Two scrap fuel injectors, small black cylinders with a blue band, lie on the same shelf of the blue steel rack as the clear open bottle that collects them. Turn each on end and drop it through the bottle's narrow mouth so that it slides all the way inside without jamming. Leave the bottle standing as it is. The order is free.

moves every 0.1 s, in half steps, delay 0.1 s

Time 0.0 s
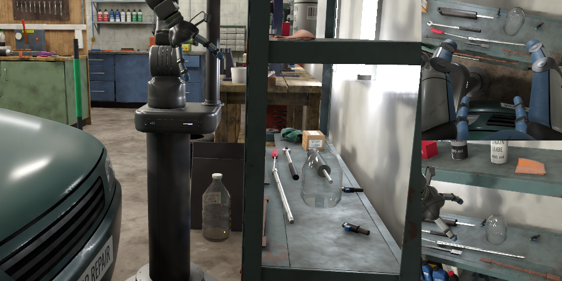C513 R495527636554584503445538425150t500414647i586500647m500586647r414500647e463450722

hold
R503504496500502498500t500506500i494500500m500494500r506500500
R508508491503504496500t500512500i489500500m500489500r511500500
R520520479507510493500i489500500m500489500r511500500
R533532465514518490500t500509499i490500499m500490499r510500499
R545544451519526485500t500506500i489500500m500489500r511500500
R553556440522530481500t500506500i489500500m500489500r511500500
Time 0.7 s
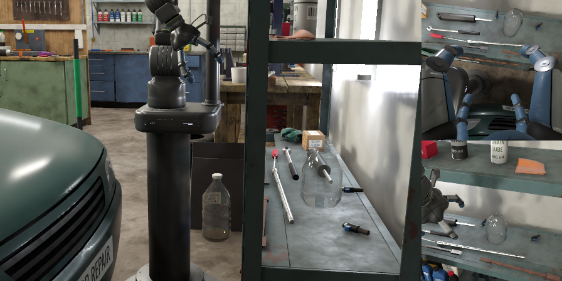C513 R499531632557582504442543431129t500428647i572500647m500572647r428500647e462448714

R561562434524534478500t500505500i488500500m500488500r512500500
R563564432524536478500t500506500i489500500m500489500r511500500
R563564432524536478500t500507500i489500500m500489500r511500500
R563564432524536478500t500508500i488500500m500488500r512500500
R565566430524536478500t500509500i488500500m500488500r512500500
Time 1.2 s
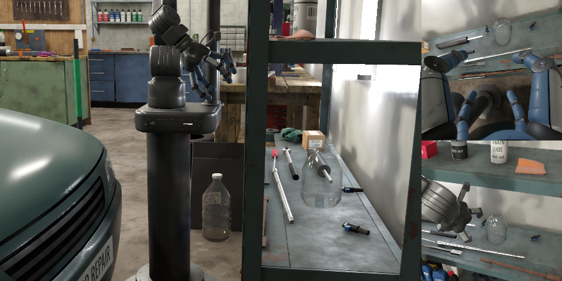C513 R512543618569572502436563456103t500437647i556500647m500556647r444500647e462447690

R565566430524538478500t500509500i488500500m500488500r512500500
R565564430524538478500t500509500i488500500m500488500r512500500
R563564432524538478500t500509500i488500500m500488500r512500500
R565564432525536476500t500512500i487500500m500487500r513500500
R565564432525536476500t500512500i493500500m500493500r507500500
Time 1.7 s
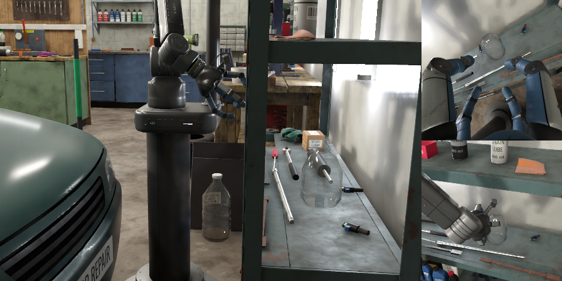C513 R526557604580560495440578486072t500451647i538500647m500538647r462500647e464453666

R563564430524536478500t500512500i494500500m500494500r506500500
R565564432524536478500t500512500i496500500m500496500r504500500
R563564430524538478500t500504499i493500498m500493498r507500498
R565564432524538478500t500513495i478500491m500478491r522500491
R563560434524536480500t500504500i499500500m500499500r501500500
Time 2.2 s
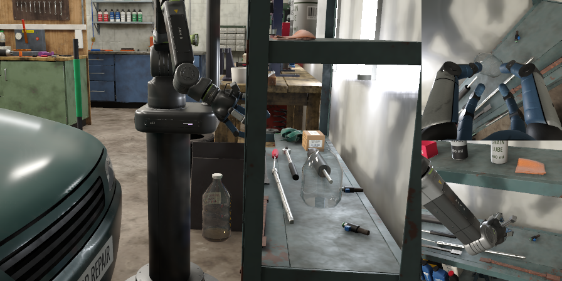C513 R540570589586549484453587515047t500466646i529500646m500528646r471500646e467466646

R557556441522532480500t500509498i491500497m500491497r509500497
R545544451517526485500t500514495i486500493m500486493r514500493
R533532465512518488500t500498501i508500502m500508502r492500502
R520516479505512493500t500494503
R510508490503506496500
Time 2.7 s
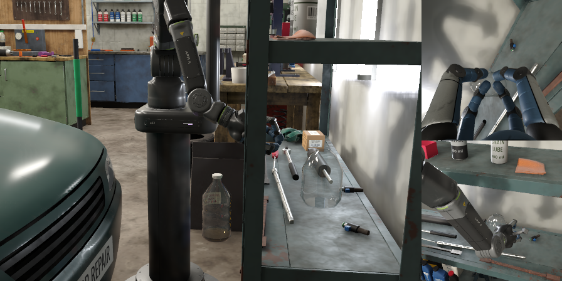C513 R550580578587542473468588535024t500477643i517500642m500517642r483500642e470476636

hold
R500500500
hold
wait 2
R502500498502502498500
R507498497505504495500
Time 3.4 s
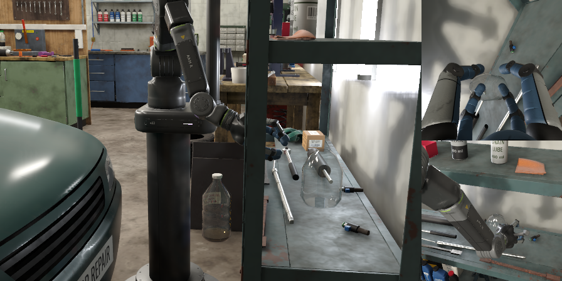C513 R551580578587541472470588536043t500470647i530500646m500530646r470500646e470477636

R516496493510508492500
R522492488517514485500
R531488483524520480500
R538484478534526471500
R545482476539530466500
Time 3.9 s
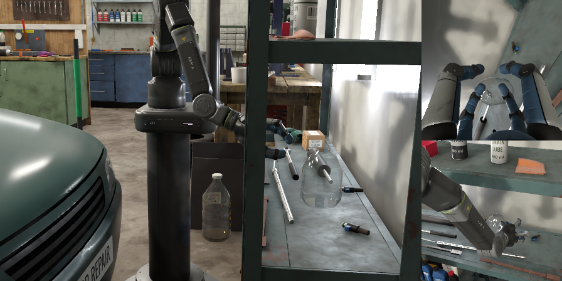C513 R555579575588536469482586548043t500470647i530500646m500530646r470500646e471479634

R550480470546534459500
R551478466553538455500
R550476460560542448500
R548474456567544441500
R547474452573548434500
